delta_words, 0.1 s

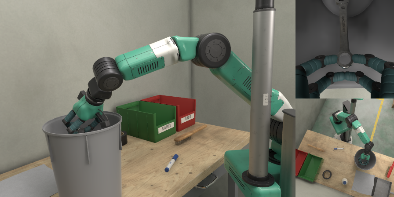R -250 260 791, -54 75 39, -58 0 -81, 22, tips 18 -18 131, 18 20 131, -18 6 130, -18 -6 130. Camera 488, -1 21 98, 100 6 0

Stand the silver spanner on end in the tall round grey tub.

R left 1 tipaway 0 close 15t500506497i500491496m500493496r500507496
